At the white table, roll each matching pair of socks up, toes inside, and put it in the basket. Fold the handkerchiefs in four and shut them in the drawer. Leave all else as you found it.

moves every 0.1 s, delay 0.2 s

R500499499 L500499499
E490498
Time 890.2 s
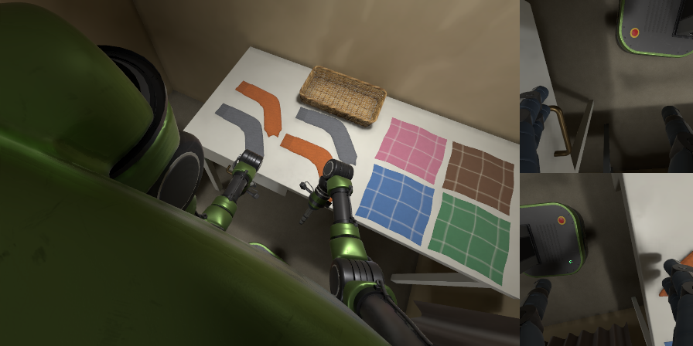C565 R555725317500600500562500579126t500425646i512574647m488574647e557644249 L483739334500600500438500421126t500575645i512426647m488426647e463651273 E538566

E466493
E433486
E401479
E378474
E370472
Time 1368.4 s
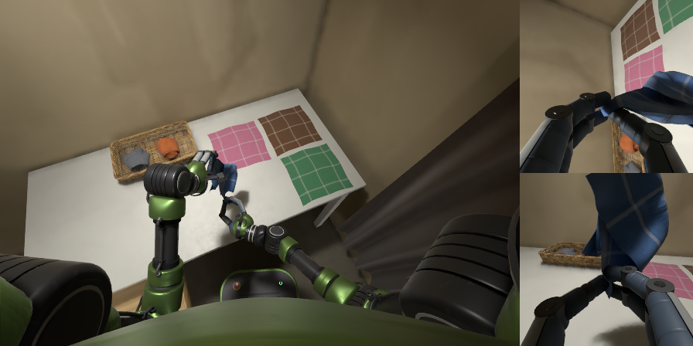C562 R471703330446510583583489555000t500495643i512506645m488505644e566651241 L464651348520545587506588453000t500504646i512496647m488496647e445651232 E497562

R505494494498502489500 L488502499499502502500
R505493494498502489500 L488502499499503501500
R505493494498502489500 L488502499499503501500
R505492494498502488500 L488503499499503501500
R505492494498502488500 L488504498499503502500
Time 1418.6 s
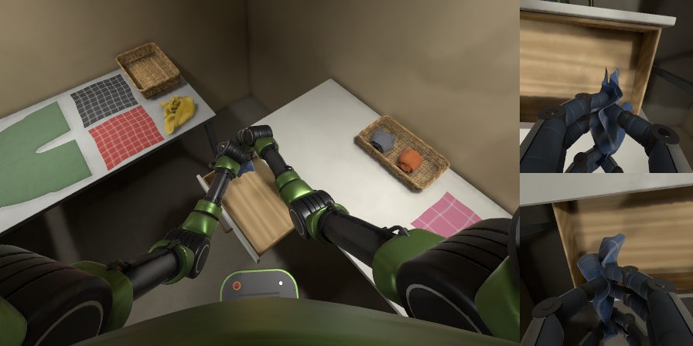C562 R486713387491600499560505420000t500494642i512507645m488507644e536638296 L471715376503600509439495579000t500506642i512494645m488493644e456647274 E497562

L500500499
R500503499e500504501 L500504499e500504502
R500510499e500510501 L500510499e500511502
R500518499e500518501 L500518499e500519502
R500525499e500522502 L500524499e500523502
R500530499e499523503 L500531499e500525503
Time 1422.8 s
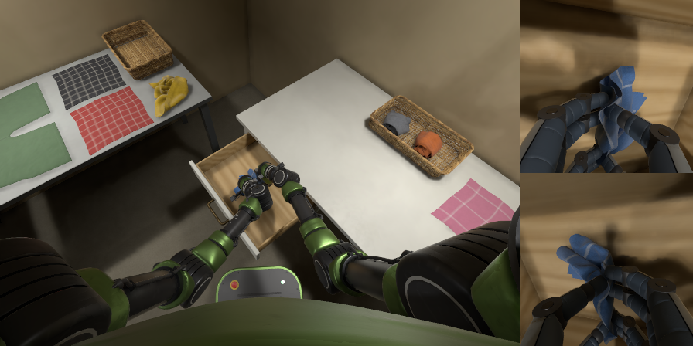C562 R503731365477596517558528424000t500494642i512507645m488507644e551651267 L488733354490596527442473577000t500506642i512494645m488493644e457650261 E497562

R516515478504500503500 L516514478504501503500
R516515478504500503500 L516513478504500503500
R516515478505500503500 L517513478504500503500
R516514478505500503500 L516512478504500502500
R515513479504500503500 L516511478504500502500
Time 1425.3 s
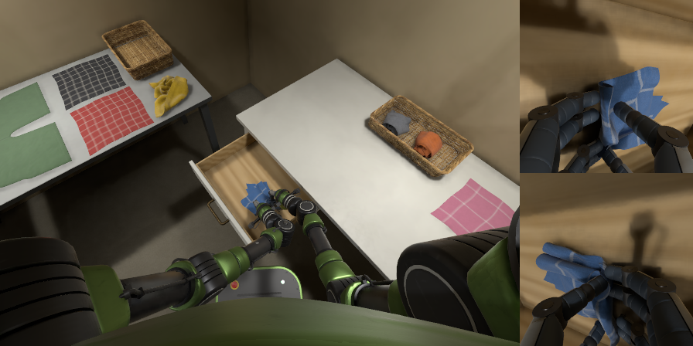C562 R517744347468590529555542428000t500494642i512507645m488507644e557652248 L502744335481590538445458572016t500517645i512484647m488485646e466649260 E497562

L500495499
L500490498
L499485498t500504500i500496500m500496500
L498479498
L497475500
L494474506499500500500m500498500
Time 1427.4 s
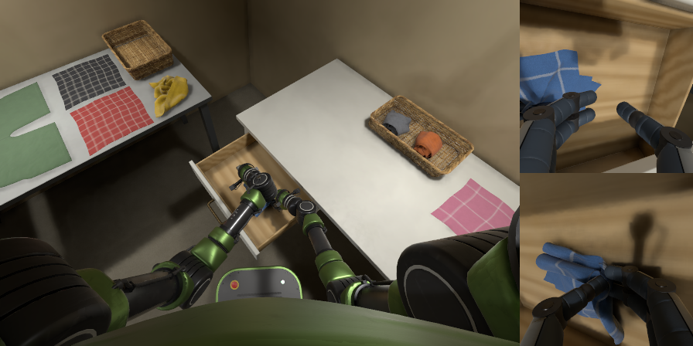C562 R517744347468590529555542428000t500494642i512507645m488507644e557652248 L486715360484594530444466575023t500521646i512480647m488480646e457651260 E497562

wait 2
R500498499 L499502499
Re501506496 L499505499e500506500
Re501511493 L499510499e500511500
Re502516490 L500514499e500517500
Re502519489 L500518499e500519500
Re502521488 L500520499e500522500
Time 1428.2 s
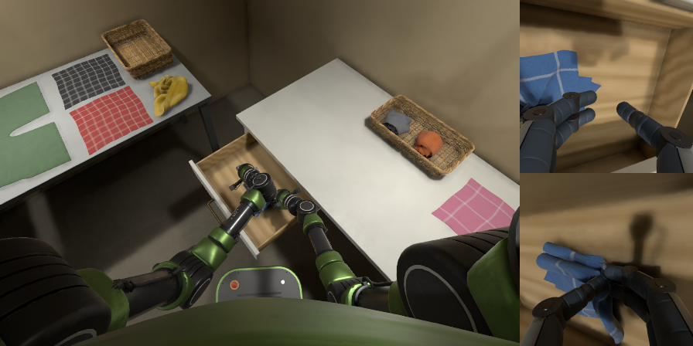C562 R517743347468590528555542428000t500494642i512507645m488507644e557652247 L486715360483594530444466575023t500521646i512480647m488480646e457650260 E497562

Re502522488 L500522500e500523500
Re502522489 L500522500e500523500
Re502521490 L500521499e500522500
Re501519492 L500519499e500520500
R499500500e501516494 L500516499e500517500
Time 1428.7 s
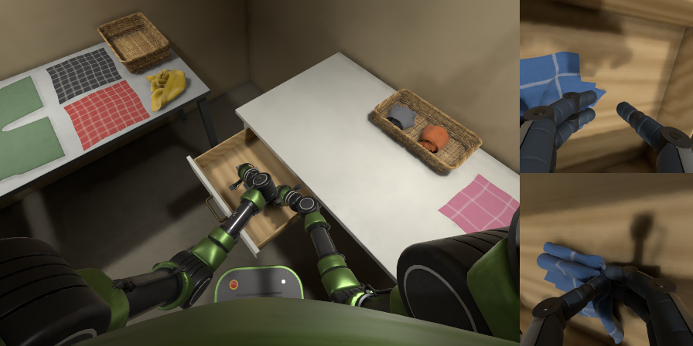C562 R517733347468590529555542428000t500494642i512507645m488507644e558652242 L486715360483594530444466575023t500521646i512480647m488480646e457650260 E497562

Re501513496 L499512499e500513500
L499508499e500508500
hold
hold
hold
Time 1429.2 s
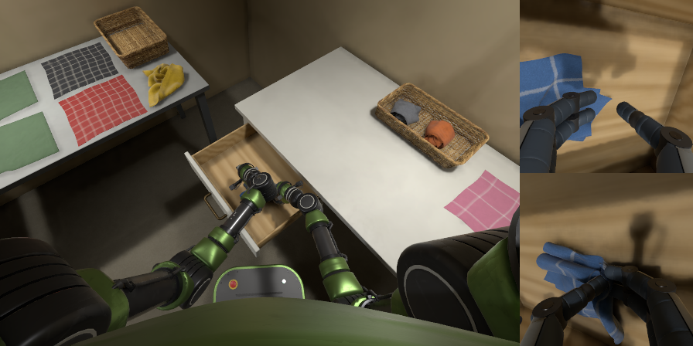C562 R517726347468590529555542428000t500494642i512507645m488507644e559652239 L486714360483594530444466575023t500521646i512480647m488480646e457651260 E497562

R500500499 L500500501
L501501503
L501503508
L502505514
L503507522
L503510527
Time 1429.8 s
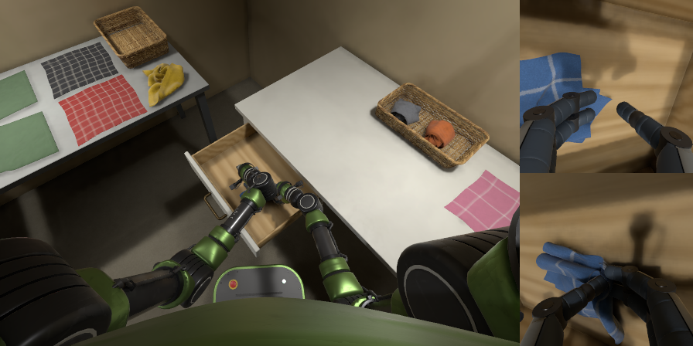C562 R517726347468590529555542428000t500494642i512507645m488507644e559652239 L486715361483594530444466575023t500521646i512480647m488480646e458650262 E497562

L504512527
L504513525
L505514518
L504514512
L503513506
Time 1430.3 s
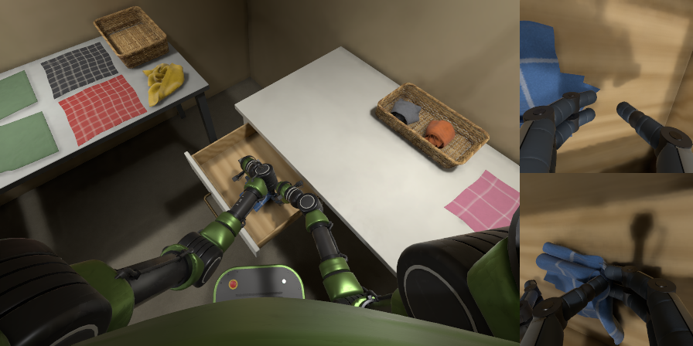C562 R517726347468590529555542428000t500494642i512507645m488507644e559652239 L488720372483594530443466575023t500521646i512480647m488480646e464647272 E497562

L501511502
L501509500
L500506500
L500503500
hold
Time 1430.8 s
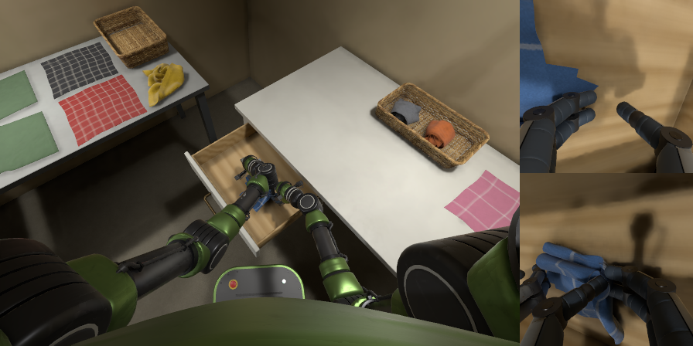C562 R517726347468590529555542428000t500494642i512507645m488507644e559652239 L489726376483594530444466575023t500521646i512480647m488480646e467644279 E497562

hold
hold
Li500499500
hold
L499500499
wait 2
L499500499
hold
L499501499i500498501
L500501498
L500502498
hold
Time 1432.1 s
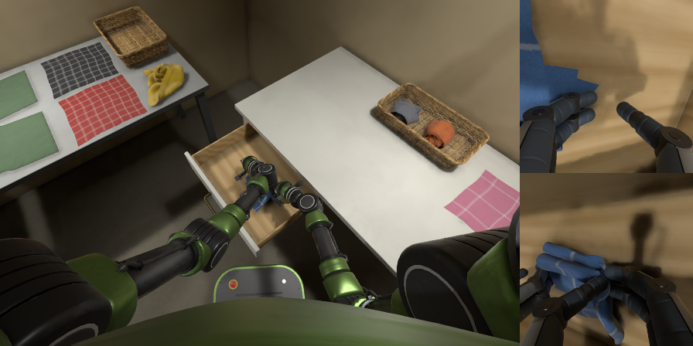C562 R517726347468590529555542428000t500494642i512507645m488507644e559652239 L489727376483594530444466575023t500521646i512481646m488480646e467643279 E497562

L499502498i500496501
hold
Li500495502
Li500494502
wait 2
Li500493503
L499501497i500492503m500499501
L497501496
L496502494i500491502
L495502492i500491502
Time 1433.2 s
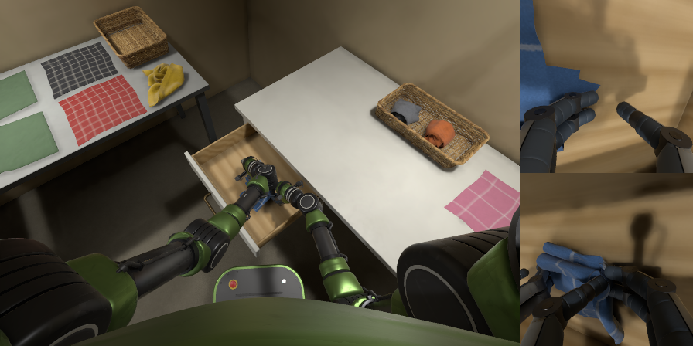C562 R517726347468590529555542428000t500494642i512507645m488507644e559652239 L489727375483594530444466575022t500521646i512482646m488480647e467643279 E497562

L493502490
L492502488i500491503
L492502488
L493502488i500491503m500500499
L493502488
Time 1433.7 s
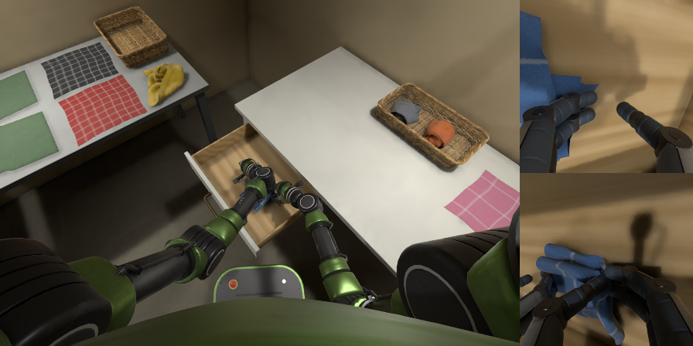C562 R517726347468590529555542428000t500494642i512507645m488507644e559652239 L487727372484594530443466575023t500521646i512481646m488480647e465645275 E497562

L494503488
L494503487
L495503487i500490503
L495503487m500500501
L496503489
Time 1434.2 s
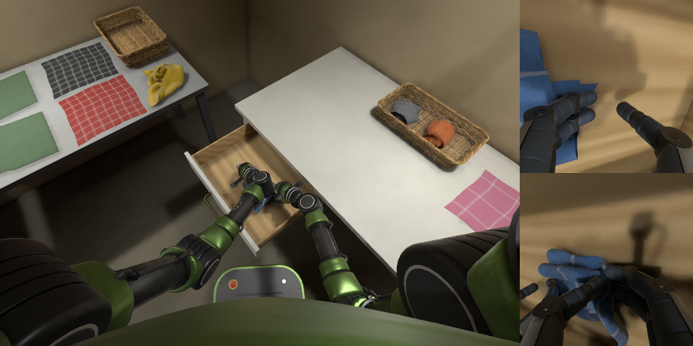C562 R517726347468590529555542428000t500494642i512507645m488507644e559652239 L485727368483594530444466575023t500521646i512481646m488480646e462648270 E497562

L496503491
L497503493i500489503
hold
hold
Li500488503
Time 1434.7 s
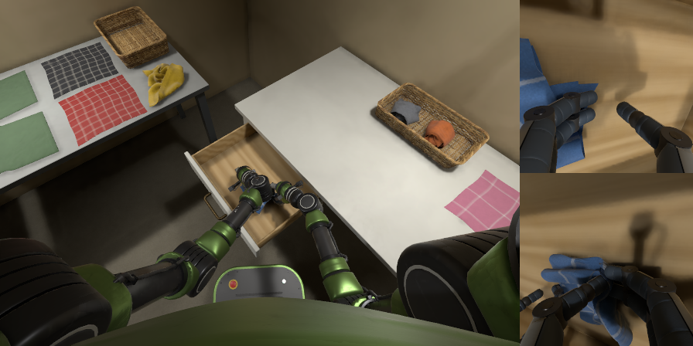C562 R517726347468590529555542428000t500494642i512507645m488507644e559652239 L483727364484594530443466575023t500521646i512481646m488480647e460649267 E497562

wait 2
L499502497
Li500487503
L499500498
L499498499
L499494500
L499491501
L498486502i500494501
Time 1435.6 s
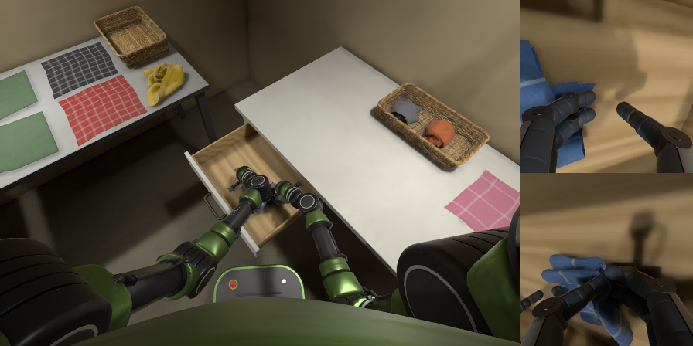C562 R517726347468590529555542428000t500494642i512507645m488507644e559652239 L483727364483594530443466575024t500521646i512478647m488480647e459649266 E497562

L498482503i500503499
L498479503i500509498
L498476504i500510498
L497474505
L497474506
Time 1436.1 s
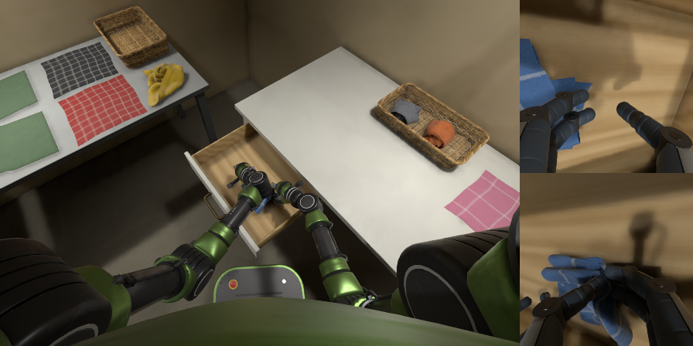C562 R517726347468590529555542428000t500494642i512507645m488507644e559652239 L483721365484594530444466575027t500521646i512473648m488480647e458650264 E497562

L496474505
L497475505
L498479504
L498484503
L498489502
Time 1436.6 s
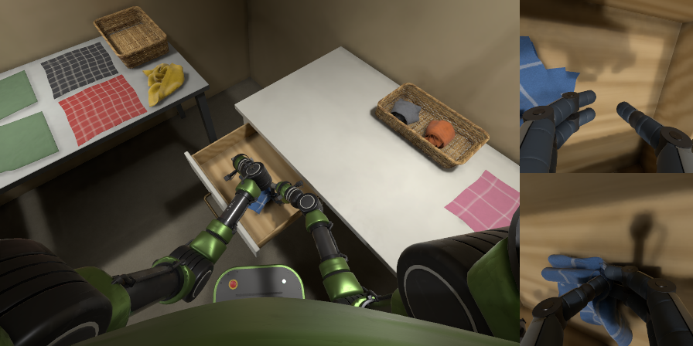C562 R517726347468590529555542428000t500494642i512507645m488507644e559652239 L481709367484594530443466575024t500521646i512480647m488480647e457650264 E497562

hold
hold
L500499499
hold
hold
R499498500 L499499499500499499500
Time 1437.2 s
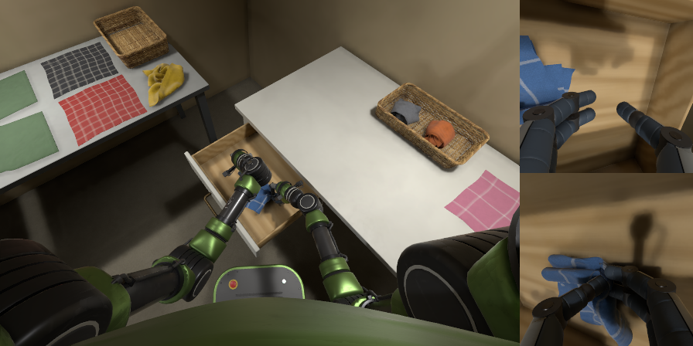C562 R517726347468590529555542428000t500494642i512507645m488507644e559652239 L481705369483594530444466575024t500521646i512480647m488480647e457650264 E497562

R499497500 L498498499500499498500t500502500i500498500m500498500
R497492500497500498500 L494496497501497495500
R495488501495500496500 L491494495501496493500t500504500i500497500m500497500
R493482502493500494500 L486491493501494489500t500504500i500497500m500496500
R492478503491500493500 L484489492501493487500
R491474503490500493500 L482488490501492486500
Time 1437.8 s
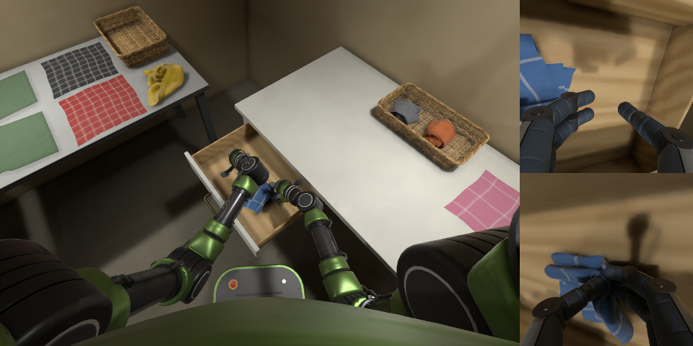C562 R516724347470592526556539427000t500494642i512507645m488507644e559652239 L479704368487594530439468573028t500523646i512478647m488478647e456650262 E497562

R491472504490501493500 L483489490502493486500t500503500i500497500m500497500
R492472504491501493500 L485490489501493487500
R493471504493501494500 L487491489501494489500
R493471504494500495500 L489492488501495490500
R493470503494500495500 L490494488501495491500
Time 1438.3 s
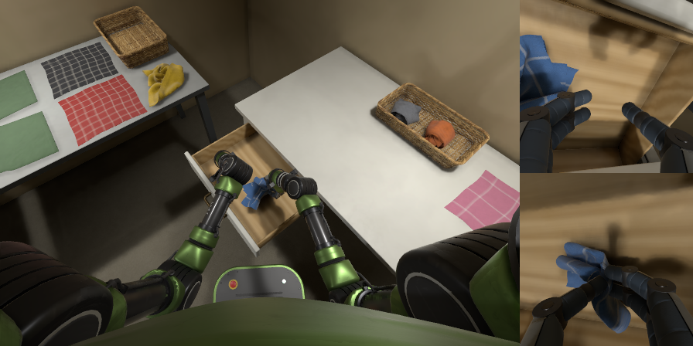C562 R513713349480597513559522422000t500494642i512507645m488507644e558652245 L473699364504595532427481565036t500527646i512474647m488474647e451652255 E497562

R492470504494500495500 L491494488501495492500
R493470504494500496500 L492494488501495492500
R493471504494500496500 L492494488501496492500
R493472503494500496500 L492494488500496492500
R494475502495500496500 L493495489500496493500
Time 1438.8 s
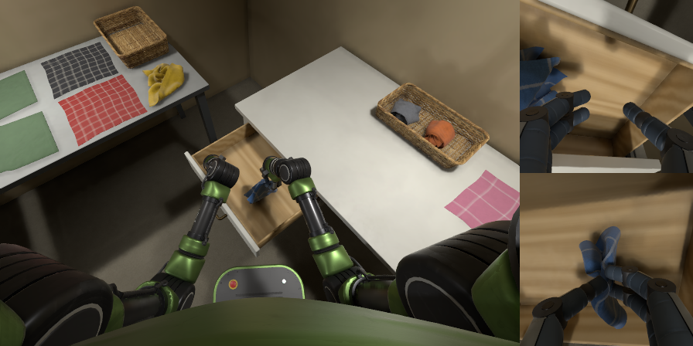C562 R510700350488599503560510421000t500494642i512507645m488507644e556652253 L468696359515593534420491559038t500528646i512473647m488473647e447652248 E497562

R495479502496500497500 L494496491500497494500
R497486501497500498500 L497497494501498496500
R498493500
L499499498
R500499500
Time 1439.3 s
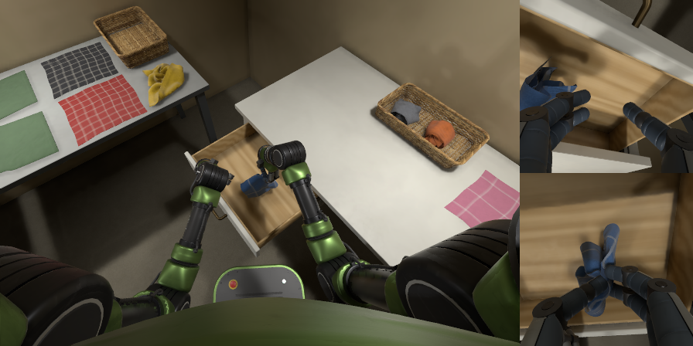C562 R508690352493600496560501420000t500494642i512507645m488507644e553652261 L466694355523591535416500554038t500528646i512473647m488473647e446652243 E497562

hold
hold
hold
R500498499
R500496499 L501496499
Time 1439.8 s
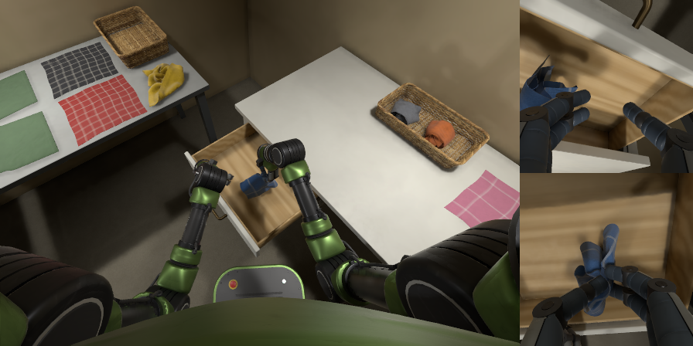C562 R507689352493600496560500420000t500494642i512507645m488507644e553652261 L465694355523591536416500554038t500528646i512473647m488473647e446652242 E497562

R500491499e500492501 L501490499e500492501
R500485499e500484500 L500484499e500484501
R500478499e500477500 L500478500e500477501
R500474499e500475501 L500474499e500475501
R500469499e499474502 L500469499e500475502
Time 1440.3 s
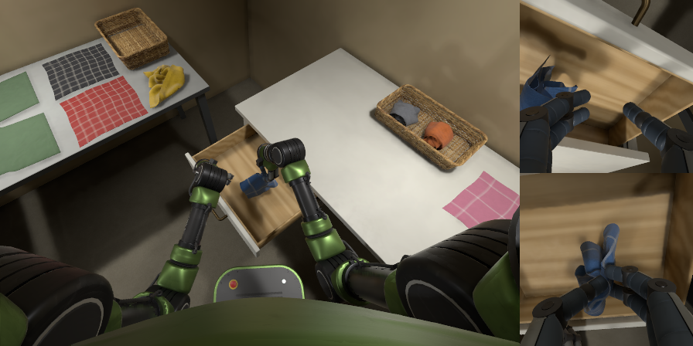C562 R507689352493600496560501420000t500494642i512507645m488507644e553653261 L466694355523591536416500554038t500528646i512473647m488473647e446653242 E497562

R500468499e499475502 L500469499e500475502
R501471499e500475501 L500471499e500475502
R501474499e500475501 L500474499e500475501
R500476499e500475500 L500476499e500475501
R500476499e500475501 L500476499e500475501
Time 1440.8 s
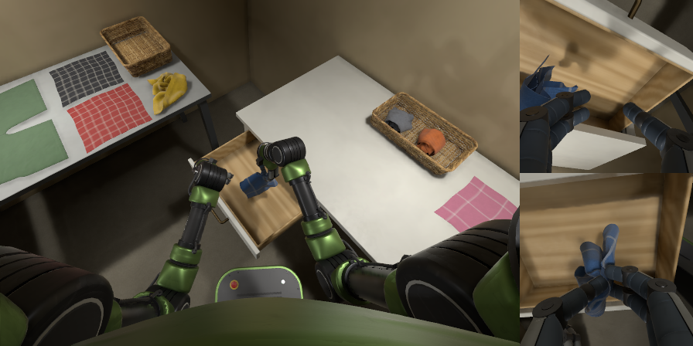C562 R507687352493600496560501420000t500494642i512507645m488507644e552653262 L466692355523591536416500554038t500528646i512473647m488473647e446653242 E497562

R500475499e500475501 L500475499e500475501
R500475499e500475501 L500475499e500475501
R500474499e500475501 L501475499e500475501
R500474499e500475501 L501474499e500475501
R500475499e500475501 L500475499e500475501
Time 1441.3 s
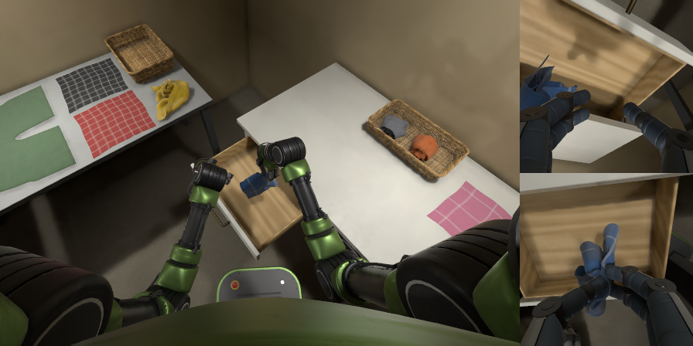C562 R507687352493600496560501420000t500494642i512507645m488507644e552653262 L465692355523591536416500554038t500528646i512473647m488473647e446653242 E497562

R500475499e500475501 L500475499e500475501
R500476499e500475500 L500476499e500475501
R500475499e500475501 L500475499e500475501
R501474499e500475501 L500474499e500475501
R501474499e500475501 L500474499e500475501
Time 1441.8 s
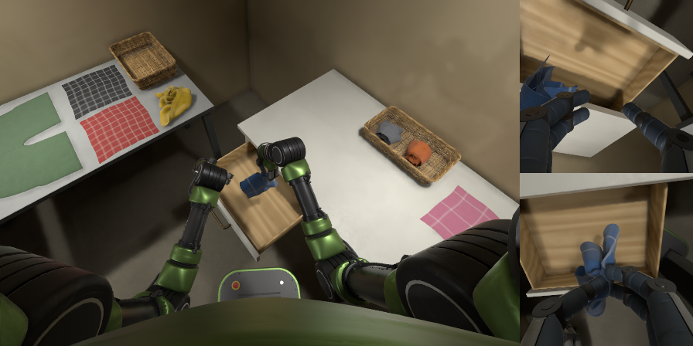C562 R507687352493600496560501420000t500494642i512507645m488507644e552653262 L466692355523591536416500554038t500528646i512473647m488473647e446653242 E497562

R500475499e500475501 L500475499e500475501
R500476499e500475501 L500476499e500475501
R500478499e500475500 L500478499e500475501
R500482499e500477499 L500482499e500477500
R500489499e500484500 L500488499e500484501
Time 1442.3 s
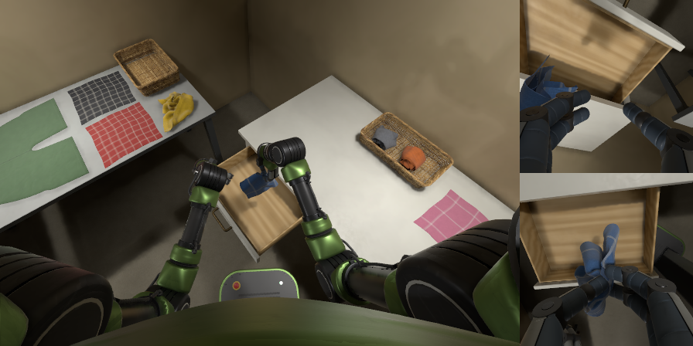C562 R507687352493600496560501420000t500494642i512507645m488507644e552653262 L466693355523591536416500554038t500528646i512473647m488473647e446653242 E497562

hold
hold
hold
hold
L501499499 B501499496
B502498488
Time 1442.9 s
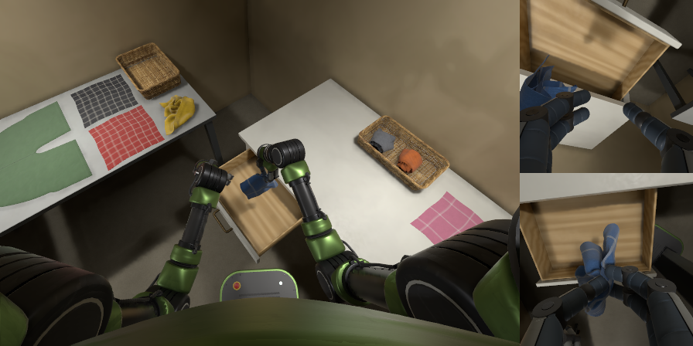C562 R507689352493600496560500420000t500494642i512507645m488507644e553652261 L465694355523591536416500554038t500528646i512473647m488473647e446652242 E497562

B502496479
B503494471
R502499499 B505492462
B506490454
B507489447
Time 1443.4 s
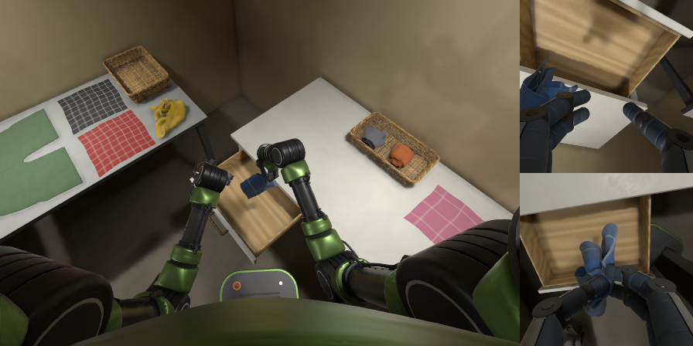C562 R508689352494600496560500420000t500494642i512507645m488507644e553652262 L466694355523590536416500554038t500528646i512473647m488473647e447652242 E497562

B507488441
B508487435
B508485430
B509484425
B509484422
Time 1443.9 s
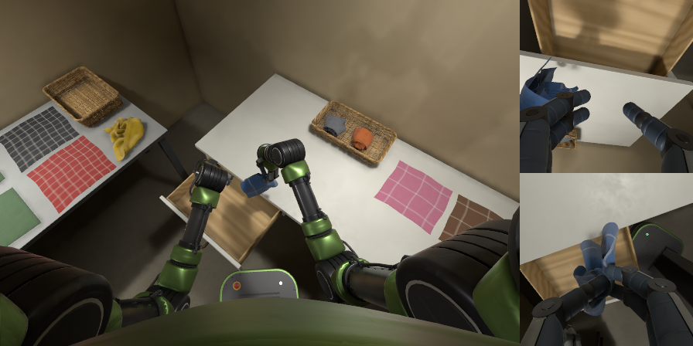C562 R508689352493600496560500420000t500494642i512507645m488507644e553652261 L466694355523591536416500554038t500528646i512473647m488473647e446652242 E497562

B509484420
B509483419
B510483419
B510483419
B509484421
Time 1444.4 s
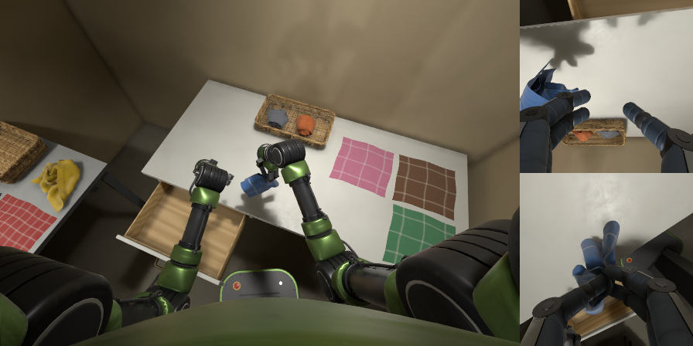C562 R508689351493600495560500420000t500494642i512507645m488507644e553652261 L466694355523591536416500554038t500528646i512473647m488473647e446652242 E497562

B509484424
B509485428
B508486433
B507488438
B506489444
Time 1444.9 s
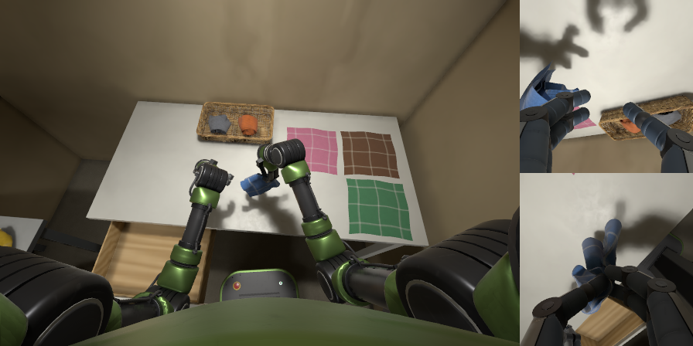C562 R507689351493600496560501420000t500494642i512507645m488507644e553652261 L466694355523591536416500554038t500528646i512473647m488473647e446652242 E497562

Rm500492497 B506490451
B505491459
B504493467
B503495476
B502497485
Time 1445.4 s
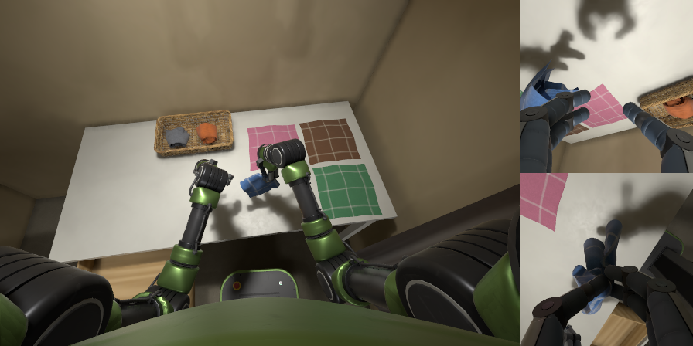C562 R507689351493600496560501420000t500494642i512507645m488506645e552652261 L466694355523591536416500554038t500528646i512473647m488473647e445652242 E497562

B501499494
hold
hold
hold
hold
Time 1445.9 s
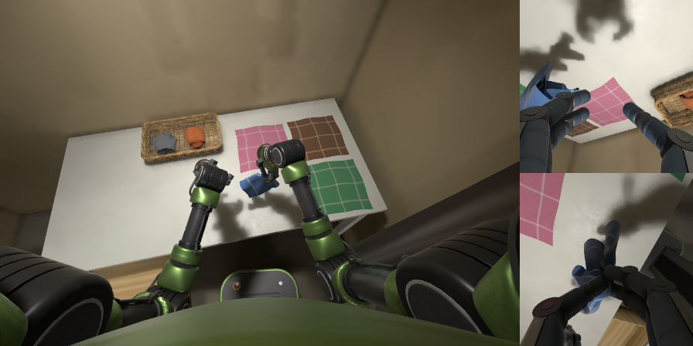C562 R507689352493600496560501420000t500494642i512507645m488506645e552652261 L466694355523591536416500554038t500528646i512473647m488473647e445652242 E497562

hold
hold
hold
hold
L500500498499499499500
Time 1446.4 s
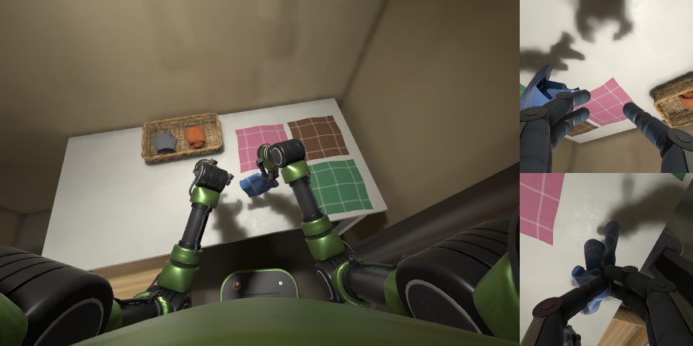C562 R507689352493600496560501420000t500494642i512507645m488506645e552652261 L466694355523591536416500554038t500528646i512473647m488473647e446652242 E497562

R500498499 L500501498496497498500
R501497500 L500503498493494496500
R501496500 L500504498490491494500
R501496501 L500506498487489493500
R501495500 L500506498485488492500
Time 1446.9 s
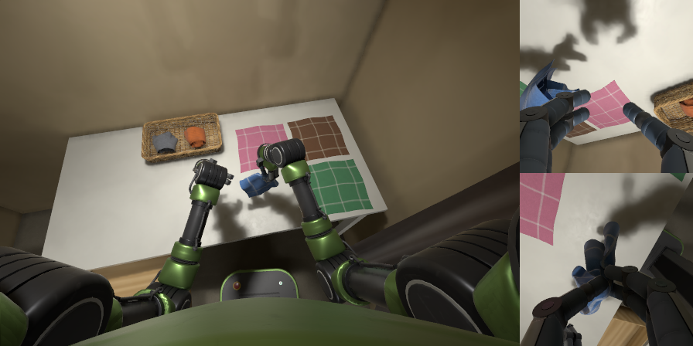C562 R508688352493600496560501420000t500494642i512507645m488506645e553652262 L466695354524592532414506550038t500528646i512473647m488473647e446652244 E497562

R501495501 L500507498485488492500
R501495500 L500507497485488491500
R501495500 L499507497485487491500
R501495500 L499507497484487492500
R501495501 L499507497484487492500
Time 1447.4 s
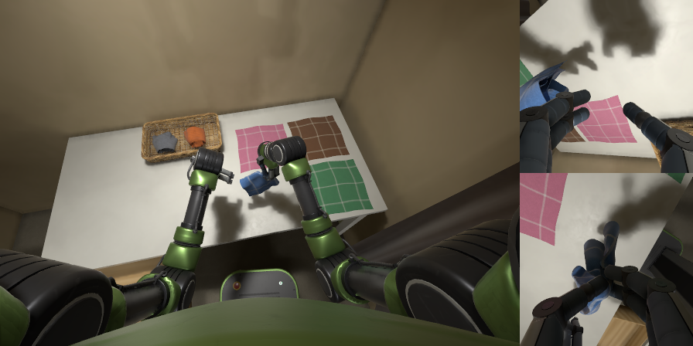C562 R508687352493600496560501420000t500494642i512507645m488506645e552652262 L466698353532593516408526529038t500528646i512473647m488473647e448652253 E497562

R502495501 L500507497484488492500
R502495501 L500507497485487491500
R501495500 L500507497485487491500
R501495500 L499507497485487491500
R501495500 L499507497485488492500
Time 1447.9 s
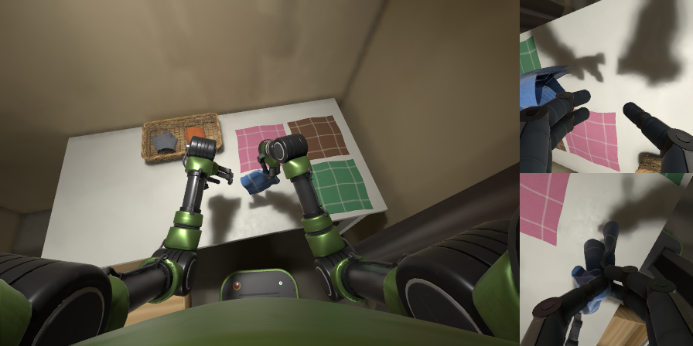C562 R509685353493600496560501420000t500494642i512507645m488506645e552651263 L466702352543590501410543502038t500528646i512473647m488473647e449650264 E497562

R501495501 L499507497484488492500
R501495501 L499508497484488492500
R502495501 L499507497485487491500
R502495501 L500508497485487491500
R502495500 L500508496485487491500
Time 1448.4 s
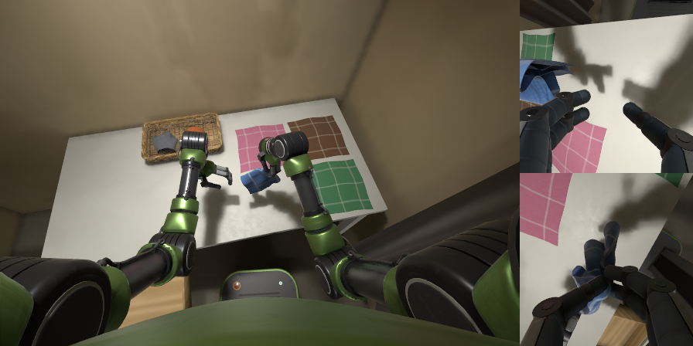C562 R509683354493600496560501420000t500494642i512507645m488506645e552651264 L466706351555583490418551473038t500528646i512473647m488473647e447648274 E497562

R501495500 L500508496485487492500
R501495500 L499508496485487492500
R501495501 L500507496486487491500
R501495501 L502506496487487490500
R501496500 L505506495489486489500
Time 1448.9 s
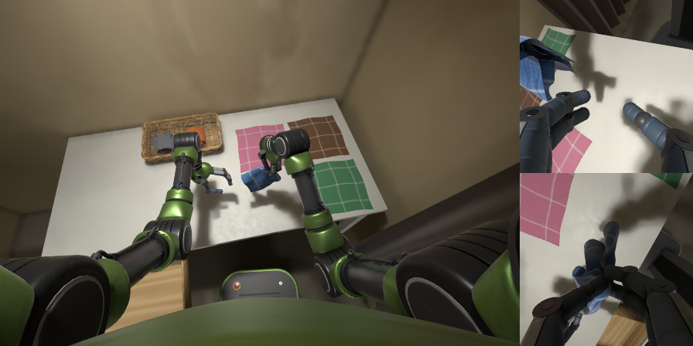C562 R509681354493600496560501420000t500494642i512507645m488506645e552651265 L466709349569571484434552445038t500528646i512473647m488473647e445645282 E497562

R501496500 L506505495490485489500
R501496500 L507505495491484488500
R501495500 L508505495492484488500
R501495500 L508505494492484488500
R501495500 L508505494492484488500
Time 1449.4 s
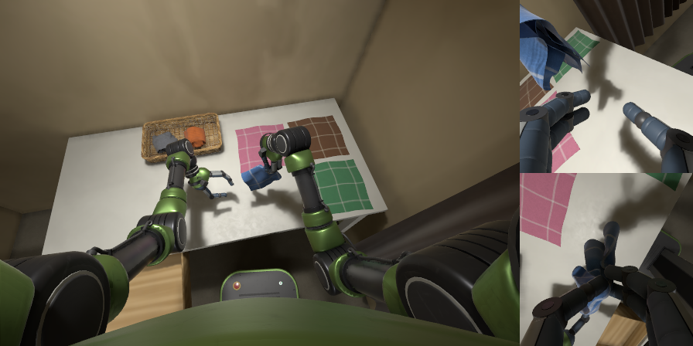C562 R510679355493600496560501420000t500494642i512507645m488506645e551651266 L469712348583555491458550424038t500528646i512473647m488473647e441643285 E497562

R501496500 L509505494492484488500
R501496500 L509505495493484488500
R501496500 L509505494493484488500
R500495500 L509504494492484488500
R500495500 L509505494492483488500
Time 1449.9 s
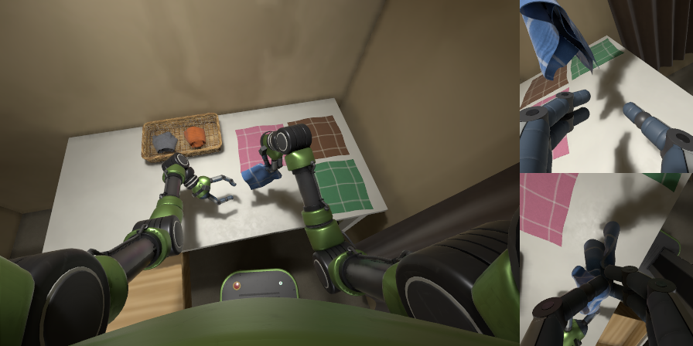C562 R510677356493600496560501420000t500494642i512507645m488506645e551651267 L473714346592538507488545412038t500528646i512473647m488473647e439644283 E497562

R501495500 L509505494492484488500
R501496501 L509505494492484488500
R501496501 L509504494492484488500
R501496500 L509504494492483488500
R501495500t500509496 L510504494492484488500
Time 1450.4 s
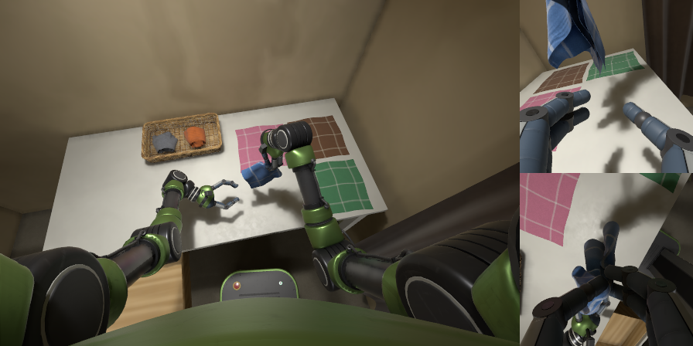C562 R510676356493600496560501420000t500494642i512507645m488506645e551651268 L477716345593523527519533407038t500528646i512473647m488473647e438646279 E497562

R501495500 L510505494492484487500
R501495500 L510504494493484487500
R501496500 L510504494493484488500
R501496501 L510504494493485489500
R501496500 L508504495493487490500
